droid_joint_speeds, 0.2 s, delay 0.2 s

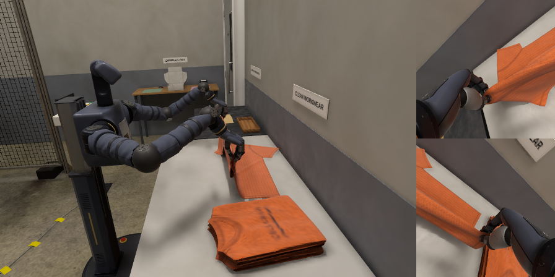R joints 90 47 -77 96 -116 78 -131, 626 -219 1021, -1 0 -100, 100 0 -1, 0, tips 15 37 125, 21 51 126, 5 50 125, -12 47 122, -27 49 109. L joints 59 49 -26 86 53 -90 14, 626 396 1019, -2 -1 -100, -100 0 2, 1, tips 16 -41 124, 21 -58 125, 4 -56 126, -12 -51 121, -27 -53 109. Torso joints 644. Base. Camera 490 -1223 1499, 3 93 -36, 100 -5 -5

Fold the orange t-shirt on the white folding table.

[0.12, -0.20, 0.04, -0.39, 0.08, 0.04, -0.21, 1.00, 0.000, 0.000, 0.000, 0.000, 0.000, 0.000, 0.000, 0.000, 0.000, 0.000, 0.000, 0.000, 0.000, 0.000, 0.000, 0.35, -0.20, -0.10, -0.42, -0.09, -0.04, -0.17, 1.00, 0.000, 0.000, 0.000, 0.000, 0.000, 0.000, 0.000, 0.000, 0.000, 0.000, 0.000, 0.000, 0.000, 0.000, 0.000, 0.000, 0.000, 0.000, 0.00]
